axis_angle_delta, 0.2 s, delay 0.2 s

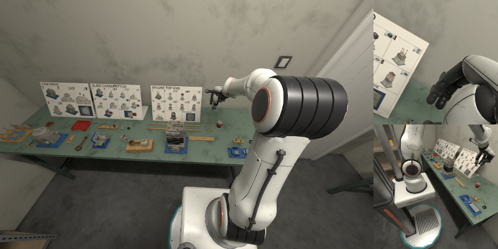R 708 10 1050, 9 11 -99, 100 -6 8, 31, tips 21 38 176, 33 88 177, 9 90 177, -14 57 94, -30 55 84. Base. Head 3 49. Camera 19 161 1632, 65 3 -76, 5 -100 0

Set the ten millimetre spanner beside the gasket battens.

position: 0.4 0.1 -0.7; rotation: -0.07 0.06 1.00 17.9; gripper: 2.1; thumb: 0.0 0.3 0.0; index: 0.0 0.2 0.0; middle: 0.0 0.0 0.0; ring: 0.0 0.0 -0.2; little: 0.1 0.0 -0.1
base: 0.0 0.0 0.0
head: 0.1 0.0
